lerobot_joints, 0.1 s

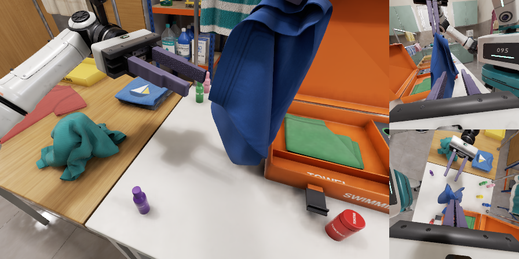R joints 141 36 -90 81 -51 105 -13, 408 -148 1162, 20 24 -95, 93 -36 11, 3. L joints 80 19 -58 60 148 -95 109, 439 -26 1034, -59 -79 -17, -80 60 0, 45. Torso joints 202. Base. Head -5 42. Camera 153 -7 1178, 74 -7 -67, -9 -100 0
{"right_j1.pos": 141.3, "right_j2.pos": 36.1, "right_j3.pos": -90.2, "right_j4.pos": 81.1, "right_j5.pos": -51.1, "right_j6.pos": 105.4, "right_j7.pos": -13.2, "right_grip.pos": 3, "left_j1.pos": 80.0, "left_j2.pos": 18.8, "left_j3.pos": -57.6, "left_j4.pos": 60.4, "left_j5.pos": 147.7, "left_j6.pos": -95.2, "left_j7.pos": 109.1, "left_grip.pos": 35, "t1.pos": 202.4, "forward.pos": 0.0, "left.pos": 0.0, "turn_left.pos": 0.0, "pan.pos": -5.0, "tilt.pos": 42.1}

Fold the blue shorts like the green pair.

{"right_j1.pos": 141.4, "right_j2.pos": 36.0, "right_j3.pos": -90.1, "right_j4.pos": 80.8, "right_j5.pos": -51.1, "right_j6.pos": 105.5, "right_j7.pos": -13.4, "right_grip.pos": 0, "left_j1.pos": 77.8, "left_j2.pos": 18.0, "left_j3.pos": -54.7, "left_j4.pos": 64.3, "left_j5.pos": 144.6, "left_j6.pos": -92.7, "left_j7.pos": 111.9, "left_grip.pos": 35, "t1.pos": 201.4, "forward.pos": 0.0, "left.pos": -0.1, "turn_left.pos": 0.0, "pan.pos": -5.0, "tilt.pos": 42.0}
